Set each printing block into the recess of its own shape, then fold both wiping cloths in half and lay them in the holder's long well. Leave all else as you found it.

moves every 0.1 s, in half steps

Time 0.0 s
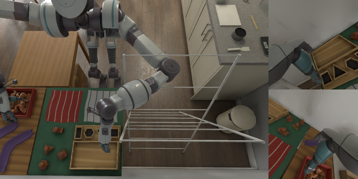C568 R307757321500600499497499400119t521486652i530630654m506630655e259651439 L457754277500600500503500600119t521513652i530370654m506370654e550721371

hold
R502500500500498498500t500503501i500497501m500496500
R506498501499494496500t500507501i500493501m500493500
R512494500499488492500t500510501i500490501m500490500
R520492500498480487500t500510500i500490500m500490500
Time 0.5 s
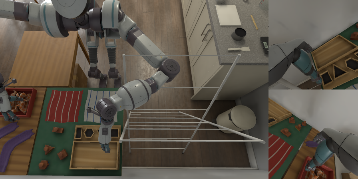C568 R308757322504600499503499400104t522496653i530620655m506621654e259652440 L457754277500600500503500600119t521513652i530370654m506370654e550721371

R525488498497474483500t500510500i500491500m500489500
R529488499496472479500t500510500i500490500m500489500
R531486500496470477500t500511500i500490500m500489500
R533488500496468477500t500511500i500490500m500490500
R533488500496468477500t500511500i500490500m500490500
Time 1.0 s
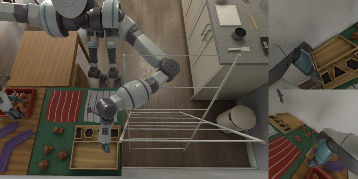C568 R317753321521598499528493404071t521512653i530604655m506604655e251667444 L457754277500600500503500600119t521513652i530370654m506370654e550721371

R533488498496468477500t500510500i500490500m500489500
R533486498496468475500t500510500i500489500m500489500
R533486500496468475500t500508500i500495500m500495500
R533488500496468477500t500502500i500496500m500496500
R533488498496468477500t500502500
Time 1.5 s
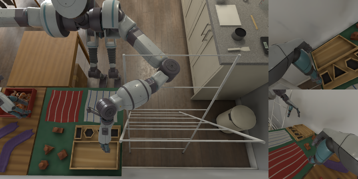C568 R326749321539592505552482416049t522523653i530592655m506592655e246686443 L457754277500600500503500600119t521513652i530370654m506370654e550721371

R533488496496468477500i500496500
R533488498498468477500t500509499i500493499m500496499
R533490498498468477500t500501500i500499500m500499500
R531490498498472479500i500503500m500501500e508516457
R523492496497478483500i500504500e506520465
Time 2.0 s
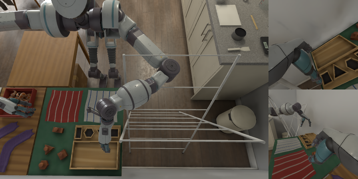C568 R335746321553583515568469433044t521526653i530590655m506591654e248689432 L457754277500600500503500600119t521513652i530370654m506370654e550721371

R514494499498486489500e505516474
R508496499499492494500e503510486
Re501504494
hold
hold
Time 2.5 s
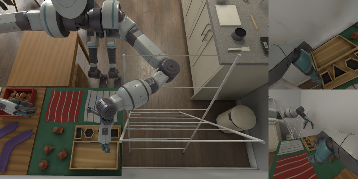C568 R337745321555581517570466437046t521525653i530591655m506591654e249691429 L457754277500600500503500600119t521513652i530370654m506370654e550721371

hold
Li499500500m500502500
Li497500500m500524498
Li494500500m500554482
Li493500499m502565454
Lm503546449
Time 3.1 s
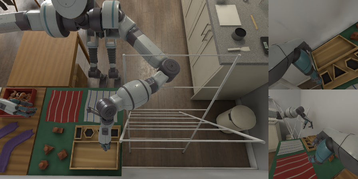C568 R337745321555581517570466437046t521525653i530591655m506591654e249691429 L457754277500600500503500600089t521514652i523373654m507436621e550721371

Lm502519465
hold
Lm500502492
Li499501500m500500494
L500496500498502500500t500497501i500504501
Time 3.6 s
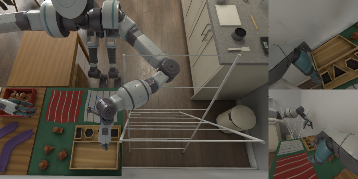C568 R337745321555581517570466437046t521525653i530591655m506591654e249691429 L457754277500600500503500600082t521514652i521377655m508446593e550721371

L502490502494504499500t500493501i500506500
L505480505490510498500t500490501i500507499
L507468507484514497500t500490501i500507499
L510460510480520498500t500490500i500508499
L510454512476522498500t500490500i500509500
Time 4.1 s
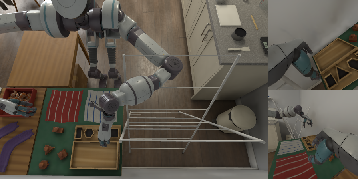C568 R337745321555581517570466437046t521525653i530591655m506591654e249691429 L459746278502599488515512598060t522498654i522390655m508445593e554720375

L510454514474524497500t500490500i500510500e538488539
L508454514472524497500t500490500i500510500
L508458512472524497500t500490500i500511500
L508462512472524497500t500490500i500510500
L506466511472524495500t500490500i500505500
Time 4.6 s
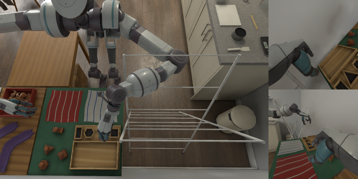C568 R337745321555581517570466437046t521525653i530591655m506591654e249691429 L461735280500593464536534587037t522483654i522406655m508445593e563718385

L504466511472524495500t500497500i499500500
L504466511472522497500t500493499i501510499m500500499
L502468511472522497500t500501500i500502500m500500501
L502472513472522497500t500498500i500501500m500500501
L502472513470522495500t500495500i500503500m501500500e523496539
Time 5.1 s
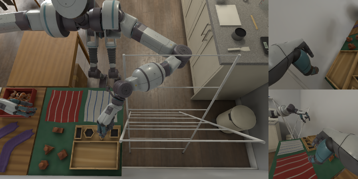C568 R337745321555581517570466437046t521525653i530591655m506591654e249691429 L461726282494582442553551568030t522478653i522410655m508446593e570719395

L502472513470522495500t501484497i502514497m500500496e525494541
L501472514470522495500t500499500i500498500m499500500
L501474514470522497500i499493501m500500501
L503474515470520497500t499507501m500500502
L502478513472518495500
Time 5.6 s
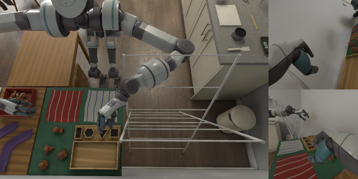C568 R337745321555581517570466437046t521525653i530591655m506591654e249691429 L461718285486564425566563541027t521475653i522409655m508446593e575718405

L500484510476518496500
L499488508480514496500
L501494504486510499500
L499498504492506501500
hold
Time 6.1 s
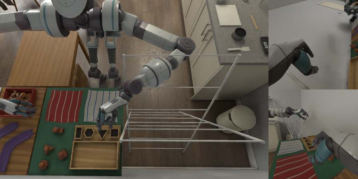C568 R337745321555581517570466437046t521525653i530591655m506591654e249691429 L461716286479554419570566526028t521475653i522409655m508446593e577719410

hold
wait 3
R498500502
R495500503
R493500505500500502500
R493498505
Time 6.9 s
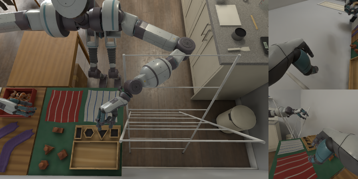C568 R336745322555582517570466437046t521525653i530591655m506591654e249691430 L461716286479554419570566526028t521475653i522409655m508446593e577719410

R493498505499500504500
R491500506501502504500
R489500506501502504500
R486498508501502504500
R486498510499500504500e497494514
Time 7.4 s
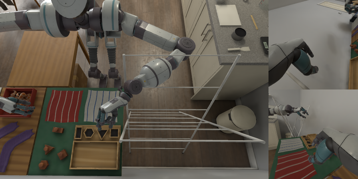C568 R333745323552584517570469436046t521525653i530591655m506591654e248691432 L461716286479554419570566526028t521475653i522409655m508446593e577719410

R484498511501500504500e497492516
R484498511501502506500e497494518
R482498511501502506500e497494518
R481500513501502506500e497496518
R481500513501502506500e497496518
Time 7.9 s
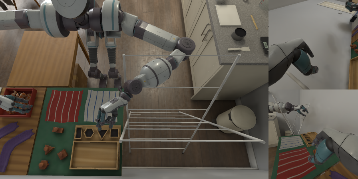C568 R328745326548586516571473435046t521525653i530591655m506591654e247690437 L461716286479554419570566526028t521475653i522409655m508446593e577719410

R481500513501502508500e496496520
R479498514501502508500e496498522
R479500514501502506500e496500522
R479502516501502506500e496502522
R479502514501502506500e496502522
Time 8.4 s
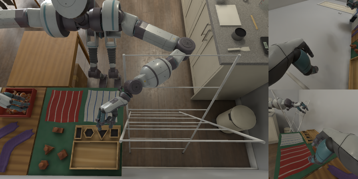C568 R323745330543589516571477433046t521525653i530591655m506591654e246690442 L461716286479554419570566526028t521475653i522409655m508446593e577719410

R479502514501504508500e495502526
R481502517501504508500e495504526
R483502517501504506500e495506526
R481504517503502507500e496508522
R481506515502502509500e496510522
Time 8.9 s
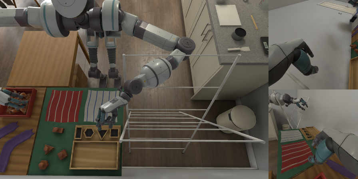C568 R317746334538591515570482431046t521525653i530591655m506591654e245691448 L461716286479554419570566526028t521475653i522409655m508446593e577719410

R483506515501502508500e496510522
R485504514501504506500e496510522
R487506514501504506500e499508518
R489508514501504506500e499512518
R490506512501502506500e497518518
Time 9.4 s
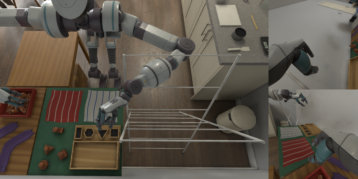C568 R314748338534593514568486428046t521525653i530591655m506591654e244695454 L461716286479554419570566526028t521475653i522409655m508446593e577720410

R492504511501502506500e498514512
R494512513501502506500e498516512
R496512509501502506500e498518510
R497506508499502506500e498522512
R499510506501502506500e497522508
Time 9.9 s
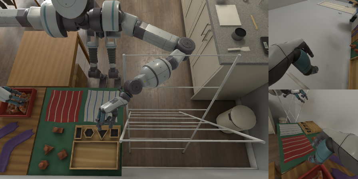C568 R312750340529595514567490427046t521525653i530591655m506591654e243700457 L461716286479554419570566526028t521475653i522409655m508446593e577720410

R501506504499502506500e499520506 Le502494502
R503512507501502506500e500518502
R506508503499502506500e500524502 Le502500500
R506504499499502508500
R508508499499502506500
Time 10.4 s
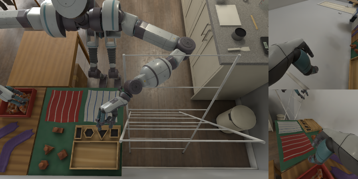C568 R313753341524596513566493425046t521525653i530591655m506591654e243706457 L461716286479554419570566526028t521475653i522409655m508446593e577719410

R511506498499502506500
R511504498499500506500e499522494
R513504496499500506500e498518489
R513502494497500506500e502512490
R516504493497500508500e500518488
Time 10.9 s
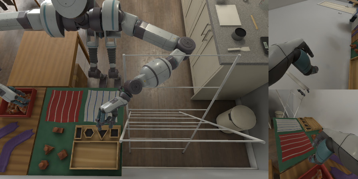C568 R316754340519597511566496425046t521525653i530591655m506591654e243710456 L461716286479554419570566526028t521475653i522409655m508446593e577719410

R516502493497500508500e500516488
R516500493497500506500e500512488
R516500493497500506500e503514482
R516498491497500506500e503514482
R516500491497500506500e504512480
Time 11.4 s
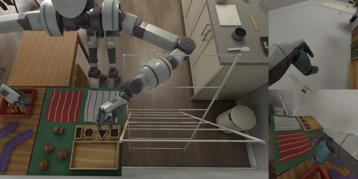C568 R319754338514599509566497425046t521525653i530591655m506591654e244714452 L461716286479554419570566526028t521475653i522409655m508446593e577718410

R516500491497500506500e501506486
R516498491497500506500e501504484
R516494491497500506500e504508480
R516494491497500506500e504508480
R514496490497500506500e503506482
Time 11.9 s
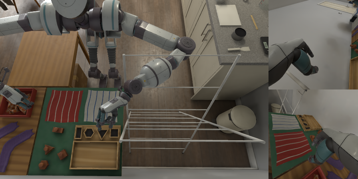C568 R323753335509599506566499425046t521525653i530591655m506591654e244716447 L461716286479554419570566526028t521475653i522409655m508446593e578718410

R514496490495500505500e503502484
R514496492495500505500e503500486
R514496492497500506500e500500488
R512494492497500506500e500498488
R512494492497500506500e503500484
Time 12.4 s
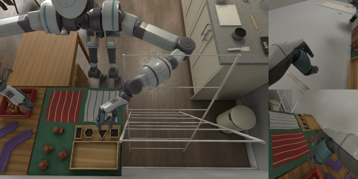C568 R326752333504600503566500425046t521525653i530591655m506591654e245716443 L461716286479554419570566526028t521475653i522409655m508446593e577719410

R509494494497500504500e502498488
R509494496497500504500
R507496495497500504500
R509494496
R507496495498500502500
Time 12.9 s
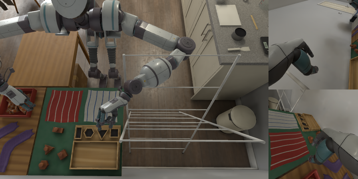C568 R328751332502600501566500425046t521525653i530591655m506591654e245717440 L461716286479554419570566526028t521475653i522409655m508446593e577719410

R505498497498500502500e501494496
R503498496498500502500e501492496
hold
R502500498500500502500
hold
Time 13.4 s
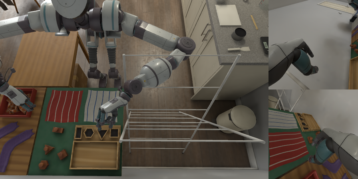C568 R329750331500600500566500425046t521525653i530591655m506591654e245716439 L461716286479554419570566526028t521475653i522409655m508446593e577719410

hold
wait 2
B499502500
B498504501
B496506502
B495509502
